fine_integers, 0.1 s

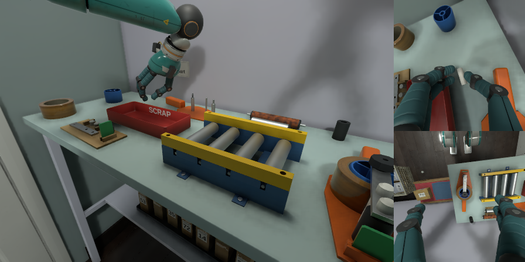R 408 -33 268, 0 0 -100, 0 100 0, 126, tips 0 -75 146, 12 74 147, -12 74 147. L 528 517 48, -10 59 -80, 94 -20 -27, 16, tips 0 17 146, 12 -16 147, -12 -16 147. Base. Camera 165 56 190, 72 55 -42, 61 -79 0
40764,-3308,26816,-1,-31378,57,12610,0,-7488,14559,1151,7363,14674,-1152,7363,14674,52791,51673,4767,-20423,-15103,-3878,1594,0,1699,14560,1151,-1611,14678,-1152,-1600,14653,0,0,0

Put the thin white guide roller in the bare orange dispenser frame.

40773,-3308,26807,-2,-31376,56,12610,0,-7487,14559,1151,7360,14675,-1151,7360,14675,52770,51684,4475,-20456,-15091,-3866,1568,0,1662,14573,1152,-1641,14690,-1152,-1614,14649,-8,15,1
